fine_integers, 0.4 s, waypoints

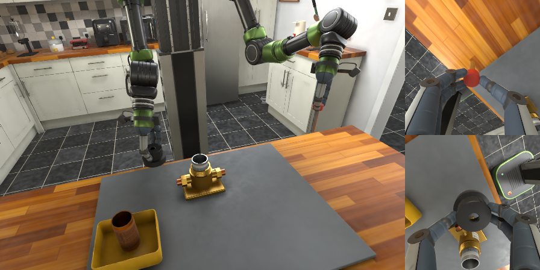R 563 -267 134, -8 4 -100, -90 43 9, 51, tips 0 -33 145, 12 34 146, -12 34 146. L 647 280 226, -3 4 -100, 65 -76 -5, 19, tips 0 19 145, 12 -17 146, -12 -17 146. Base. Camera 1186 -278 551, -82 24 -53, 31 95 -5
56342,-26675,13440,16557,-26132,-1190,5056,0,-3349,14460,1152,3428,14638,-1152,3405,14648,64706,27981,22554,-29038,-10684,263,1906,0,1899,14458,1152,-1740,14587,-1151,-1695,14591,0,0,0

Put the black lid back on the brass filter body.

56279,-26618,20416,16555,-26132,-1197,3560,0,-848,13760,1152,1257,14139,-1151,1135,14143,64638,27960,29492,-29042,-10687,261,448,0,-301,13558,1151,260,13687,-1151,152,13857,-14,4,0
